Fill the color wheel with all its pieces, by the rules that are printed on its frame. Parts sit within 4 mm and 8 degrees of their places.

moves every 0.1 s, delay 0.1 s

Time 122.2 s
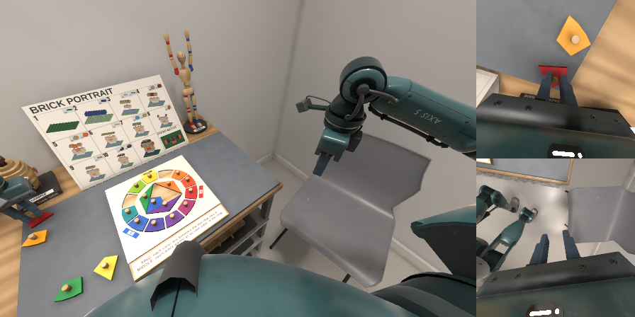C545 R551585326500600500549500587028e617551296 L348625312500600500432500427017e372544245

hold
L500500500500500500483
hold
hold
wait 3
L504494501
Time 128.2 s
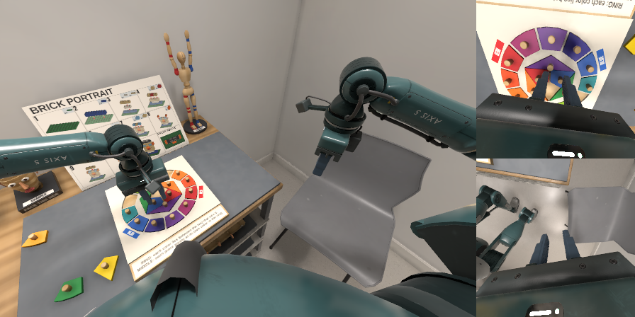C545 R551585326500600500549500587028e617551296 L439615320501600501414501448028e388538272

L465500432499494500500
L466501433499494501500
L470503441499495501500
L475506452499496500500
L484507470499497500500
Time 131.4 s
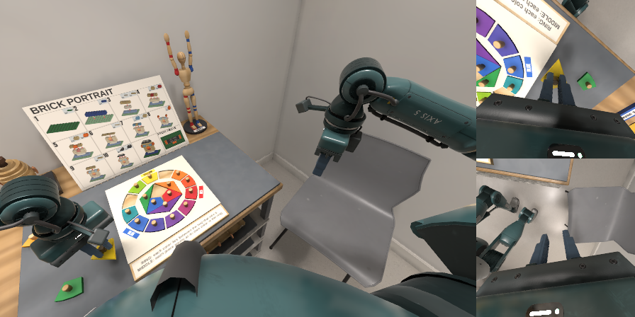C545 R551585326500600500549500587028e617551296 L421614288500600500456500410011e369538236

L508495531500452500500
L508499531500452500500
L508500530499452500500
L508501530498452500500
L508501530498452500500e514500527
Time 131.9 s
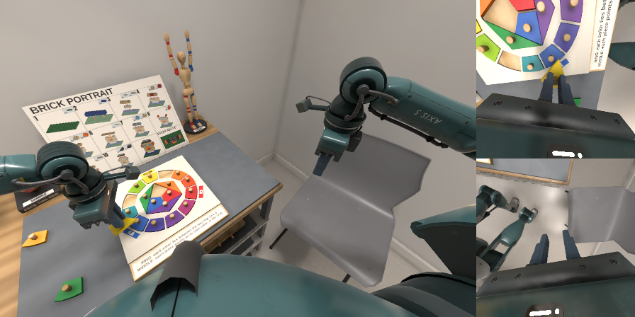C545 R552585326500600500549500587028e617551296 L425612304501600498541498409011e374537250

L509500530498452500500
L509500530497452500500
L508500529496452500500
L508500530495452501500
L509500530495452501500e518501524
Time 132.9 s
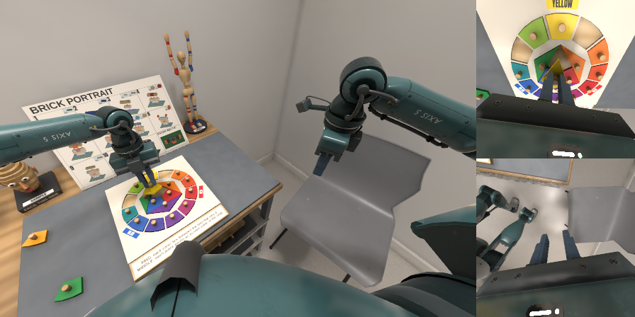C545 R551585326500600500549500587028e617551296 L433613334509599489587497550011e391540276

L502512505499491501500
L501511501499497500500
L500508500
L499504500
L500501500
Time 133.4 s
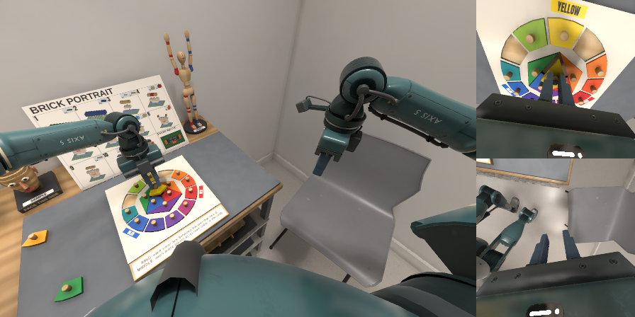C545 R551585326500600500549500587028e617551296 L434618336510599489580499560011e395543278

hold
L500500500
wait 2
L498501502501500500500
L497502503
L497503502501500500500
L499504501
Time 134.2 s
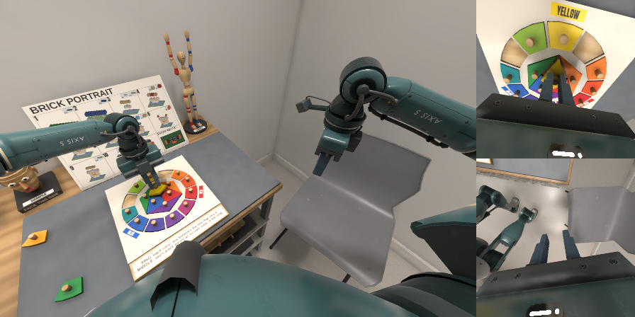C545 R551585326500600500549500587028e617551296 L433619337510599490580498560011e394543278

L500505500
L500504500
L498502502
L498501503501500501500
L499503501504500503500
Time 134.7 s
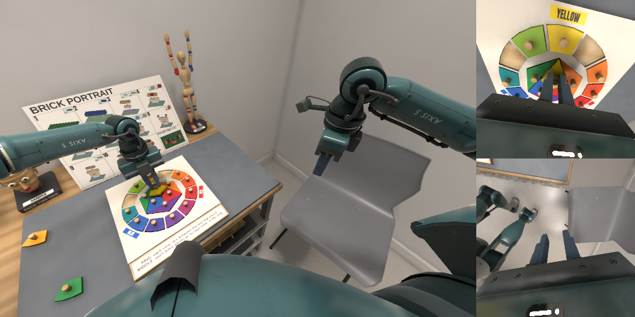C545 R551585326500600500549500587028e617551296 L432620338510599490580498560011e395544278

L501504500507500505500
L500505499508500506500
L500504499507500506500
L500503500504500504500
L500501500
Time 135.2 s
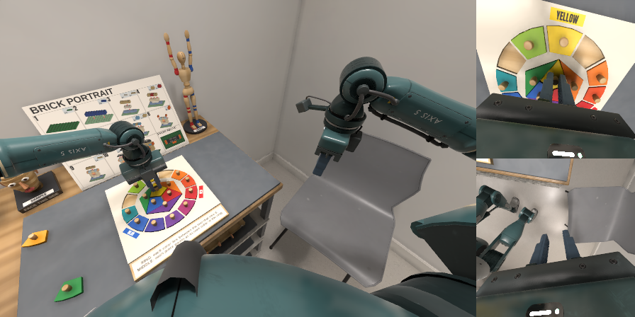C545 R551585326500600500549500587028e617551296 L432622338501600502580499559011e393543277

hold
hold
L500501500500500500510
L500501500500500500507
hold
hold
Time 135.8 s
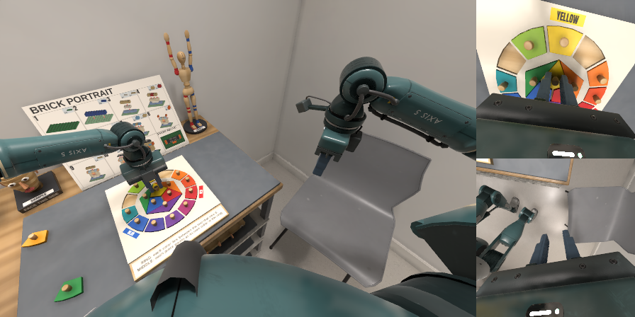C545 R552585326500600500549500587028e617551296 L432623338500600502580499559018e393543277

L500497500500500500510
L500491500
L500487500
L500486499
L497489494
L493494486
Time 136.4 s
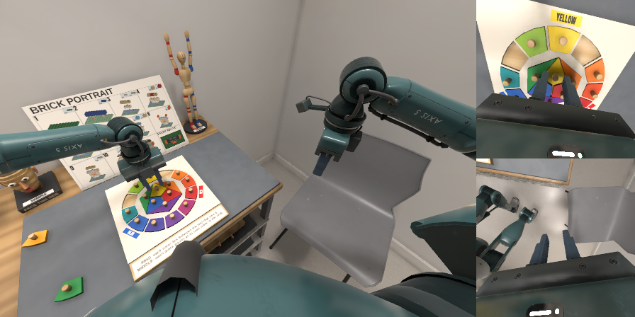C545 R551585326500600500549500587028e617551296 L433618337500600502580499559028e392541277

L487499472
Re500499500 L480501457500501500500e471492467
L475500445
L473499439
L472500436499500500500
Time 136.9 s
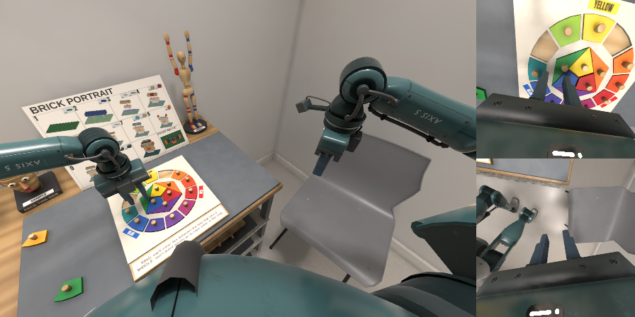C545 R551585326500600500549500587028e617550296 L425617320500600502581499559028e381537263

L472500435498501500500
L472500436
L471500436
L474501441499501500500
L478502450
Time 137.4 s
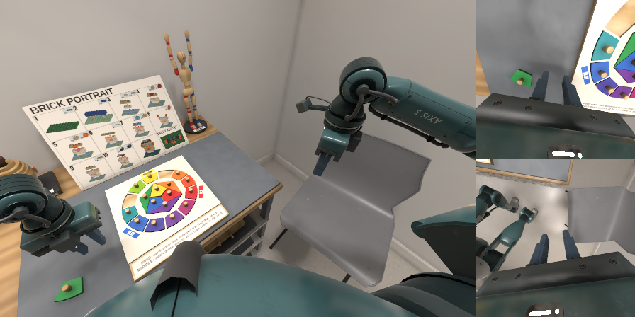C545 R551585326500600500549501587028e617550296 L410617286500600502581499558028e368538227

L484504465
L490505479
L495504491
L499503497499500500500
hold
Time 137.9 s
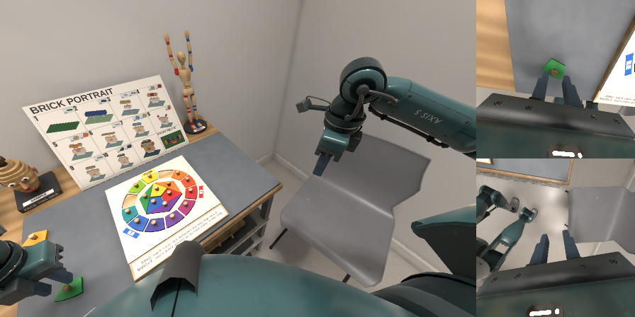C545 R552585326500600500549500587028e617550296 L403618269500600501582499557028e369541206

hold
hold
L499506501
L498511501
L498514500
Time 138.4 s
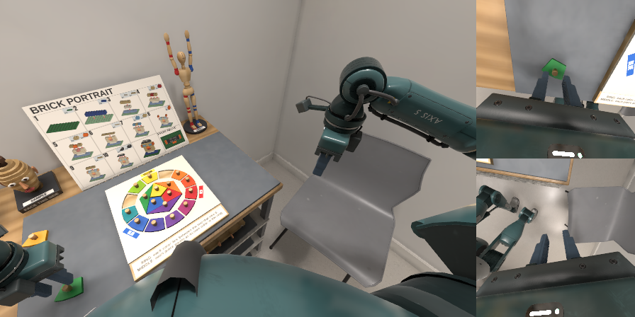C545 R551585326500600500549500587028e617550296 L403620269500600500582500557028e369541206

L498514500500500500489
L499511500
L500507500
L500503500
hold
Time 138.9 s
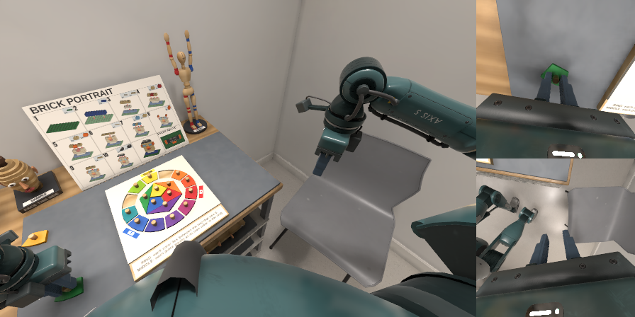C545 R551585326500600500549500587028e617550296 L402626269500600500582500557017e368541209

hold
L500500500500500500483
hold
hold
hold
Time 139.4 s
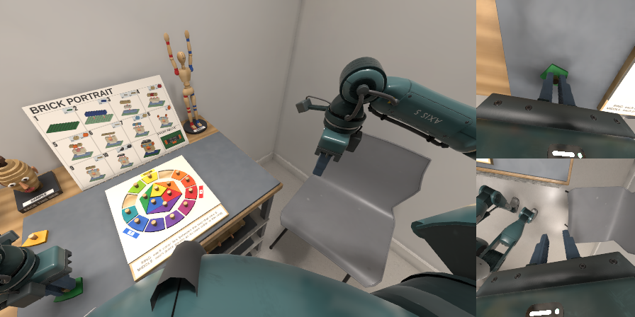C545 R551585326500600500549500587028e617550296 L402626269500600500582500557011e368541209

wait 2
L501493503500503500500
L502486509500508500500
L504478522500518500500
Re500501500 L507474535500530500500e498491535
L510475549499542500500e500486553
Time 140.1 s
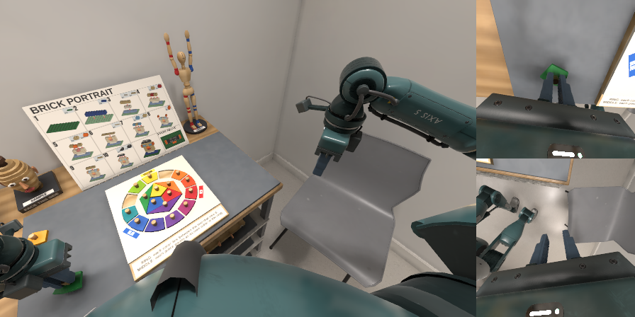C545 R551585326500600500549500587028e617550296 L403621274500600500589500546011e368541212

L511480557499549501500e505485563
L512489561499553501500
L512496562499554502500
L512500561498554503500
L511501559497552503500
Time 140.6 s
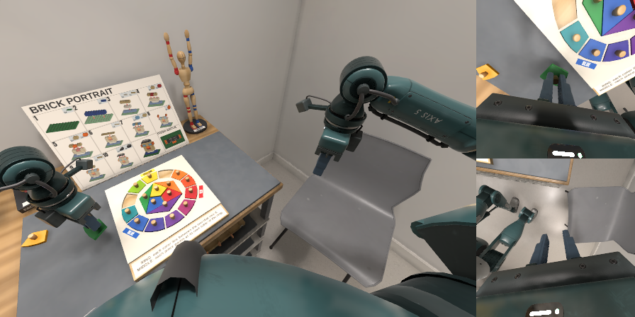C545 R552585326500600500549500587028e617551296 L408612303497600499592502461011e371534243

L508502550497544504500e526497547
L506505538497534504500
L503508523498521504500
L501512510499510504500
L499513503500503504500
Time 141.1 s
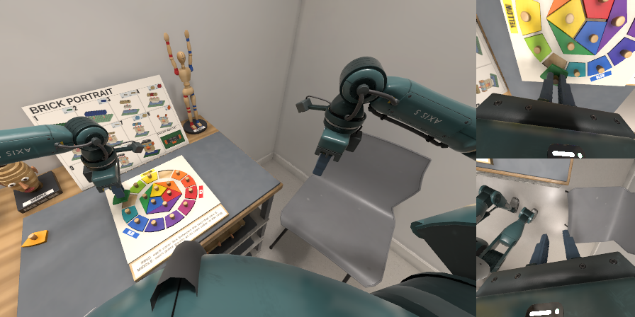C545 R551585326500600500549500587028e617551296 L412613326489599497547502412011e383534266

L498512500
L499508500500500501500
L500504500
hold
hold
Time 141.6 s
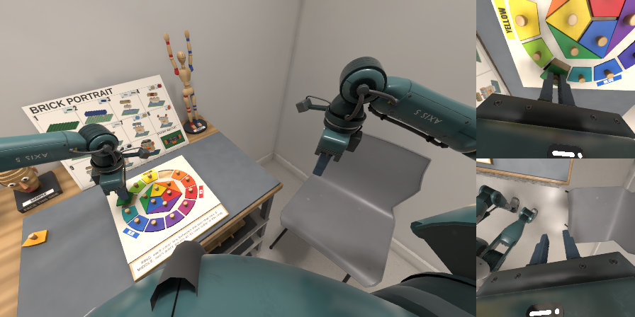C545 R551585326500600500549500587028e617551296 L412619327485599497542504409011e385536269

hold
L501501500
L502502500501500500500
L502504501
L501505500
L501505500
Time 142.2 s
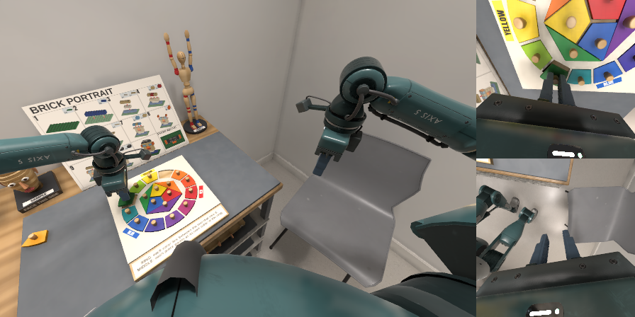C545 R551585326500600500549500587028e617551296 L413620327485599498542505409011e385537269

L502504500
L504503501
L505502501500500499500
L504501501501500495500
L502502500501500491500
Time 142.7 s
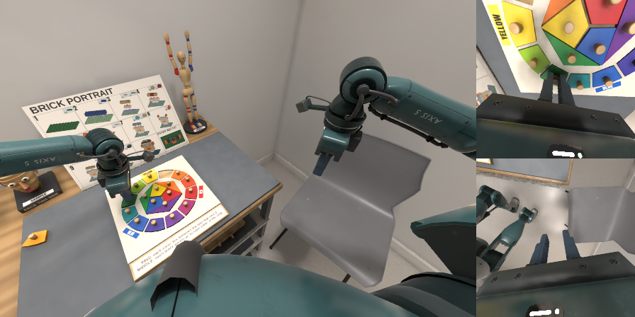C545 R551585326500600500549500587028e617551296 L414622328486599498542504410011e386538270

L500503500502500489500
L500503500501500490500
L500503500501500494500
hold
hold
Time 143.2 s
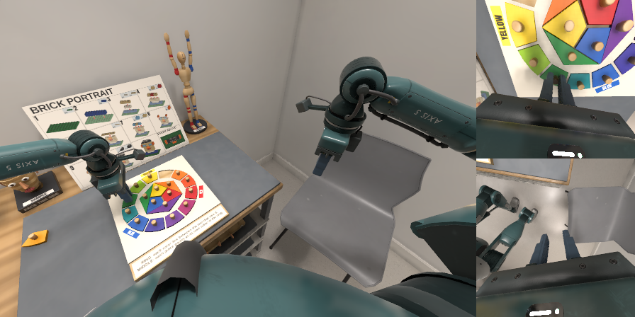C545 R551585326500600500549500587028e617551296 L414622328500600501543501410011e382540265

L500500500
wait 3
L500500500500500500510
L500500500500500500507
hold
hold
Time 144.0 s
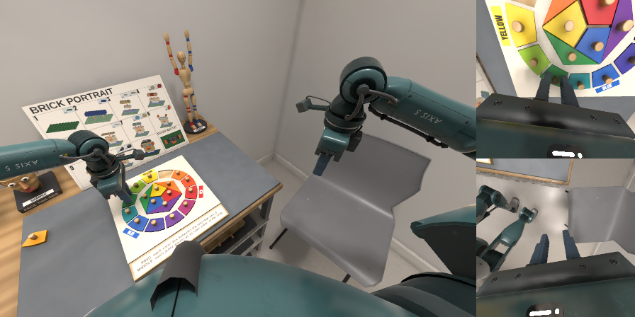C545 R552585326500600500549500587028e617551296 L414622327500600501543501410018e382540265

L500500500500500500510
L498496499
L494492497
L484488491
L471486484
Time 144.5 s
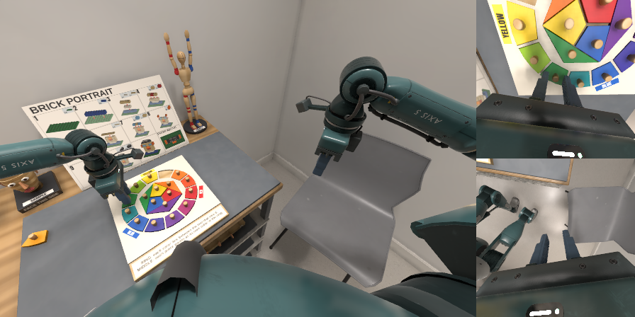C545 R551585326500600500549500587028e617551296 L413621327500600501543501410028e381539264

L458490478
L449496473
L444500470499499500500
L443500470
L443500470e490499463
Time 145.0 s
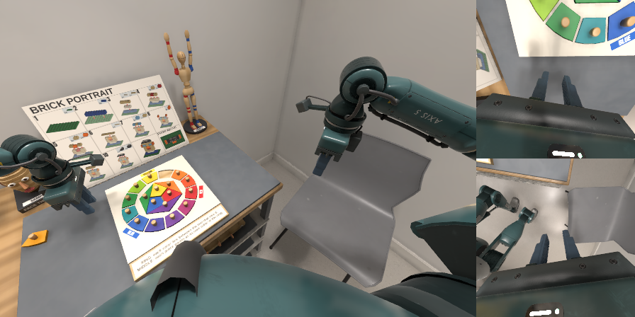C545 R551585326500600500549500587028e617551296 L391617315500600501543501410028e372538245

L444501470
L451501474
L459502478500499500500
L472503486
L485505492
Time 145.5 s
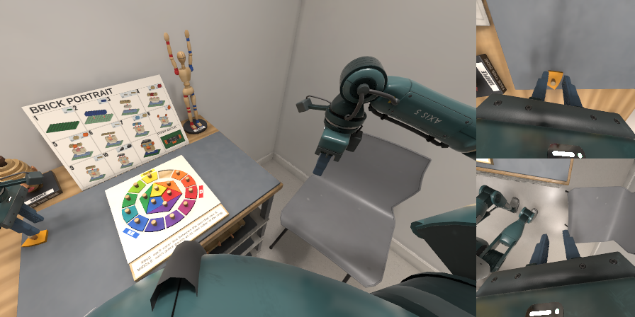C545 R552585326500600500549500587028e617551296 L364617300500600501544500410028e368538228

L494504497
L498503499499500500500
hold
hold
hold
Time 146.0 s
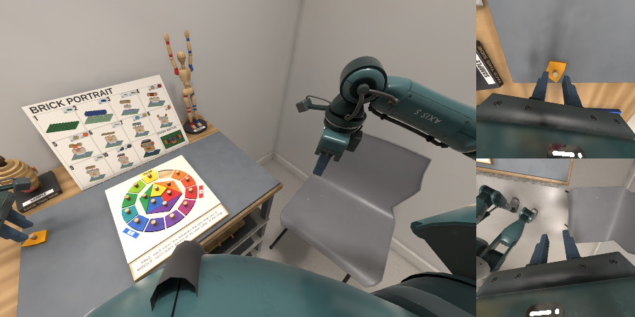C545 R552585326500600500549500587028e617551296 L360619298500600500544500410028e368539227

L500505500
L499511500
L499515500
L500515500500500500489
L500511500
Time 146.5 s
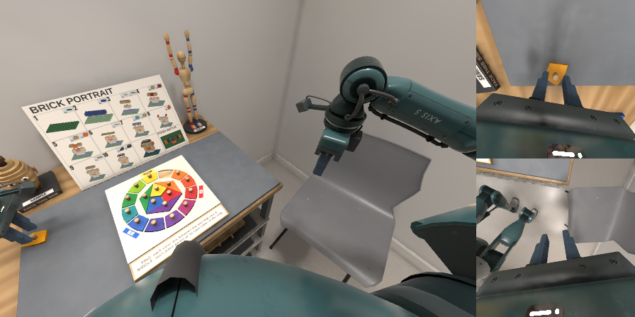C545 R551585326500600500549500587028e617551296 L359622298500600500544500410028e368540228

L500506500
L500503500
hold
hold
L500500500500500500483
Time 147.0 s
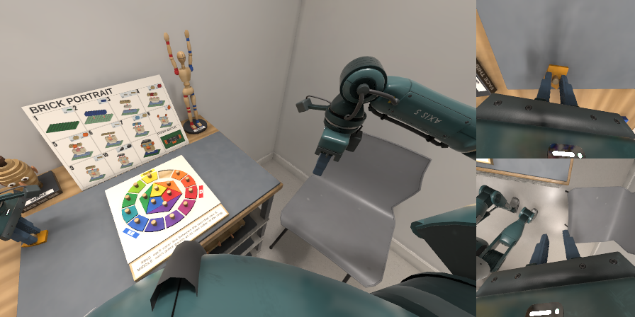C545 R551585326500600500549500587028e617551296 L359626298500600500544500410017e368541229

hold
hold
hold
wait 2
L502493502500497500500
L506486505500493500500
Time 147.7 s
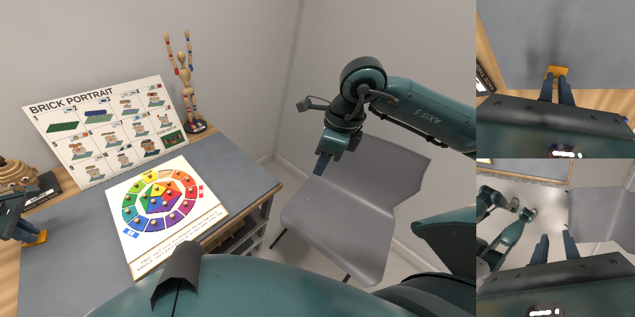C545 R551585326500600500549500587028e617551296 L359626298500600500544500410011e368541229

L516477512500483501500
L526472519500471501500e502490510
L535471527500460500500e504488520
L541475532500452500500e506490527
L545485534500448500500e509494534
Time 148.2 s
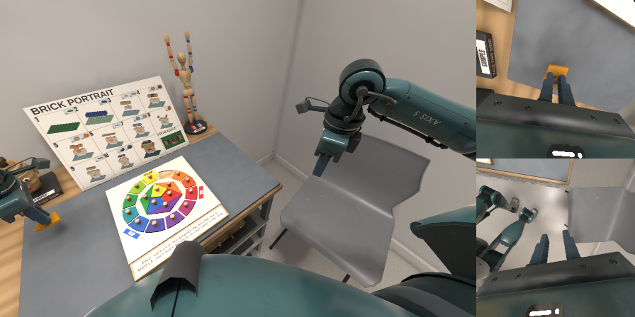C545 R551586326500600500549500587028e617551296 L372614307500600500581500442011e369538234

L546493534501447501500e512495538
L545499534502447501500e514495537
L545500535503447500500
L545501535504447499500
L545500535504447499500
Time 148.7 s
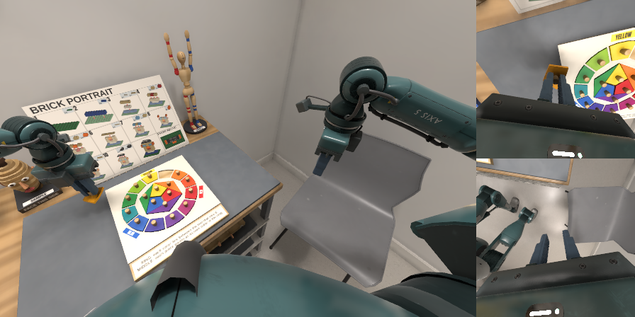C545 R551585326500600500549500587028e617551296 L393610324499600502597500524011e375534253

L545500535505447498500
L545500535505447498500e526498534
L545500535505447497500e530497535
L544500535505447496500
L542504532505451495500
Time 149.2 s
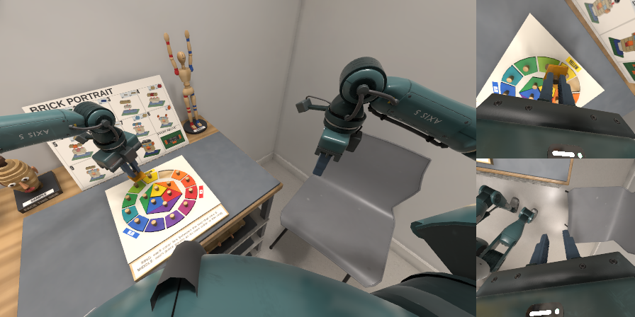C545 R551585326500600500549500587028e617551296 L419610345498600509527491596011e388534272

L537508529505457496500
L527512521505468497500
L517515513504480497500
L507514506503490498500
L502513502
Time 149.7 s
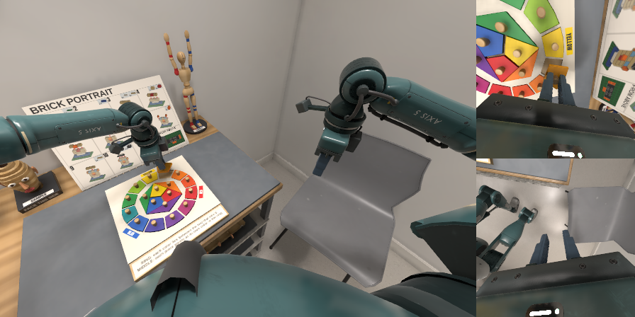C545 R551585326500600500549500587028e617551296 L434616357498599516468484593011e402538284

L500508501
L499505500
hold
hold
hold
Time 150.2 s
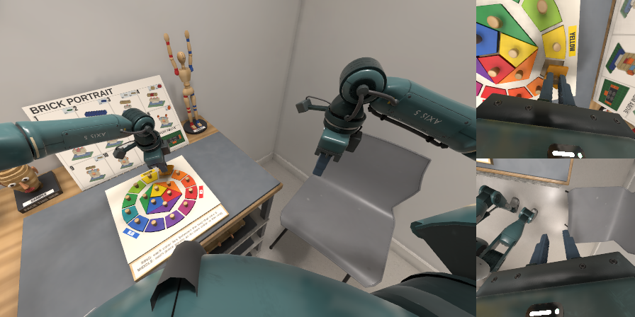C545 R551585326500600500549500587028e617551296 L434619357498599517467484593011e402540285

L498500499
L496501497501500501500
L497503498
L499504499
L500505499
L500504498
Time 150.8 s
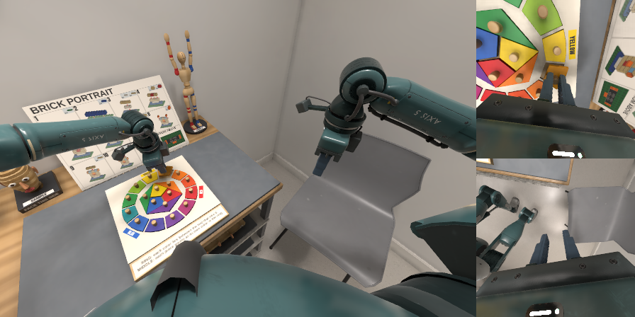C545 R552585326500600500549500587028e617551296 L433620356497598517467482593011e402541284

L501503496
L501502494498500500500
L500502496495499499500
L500502499491499499500
L500503500489500499500
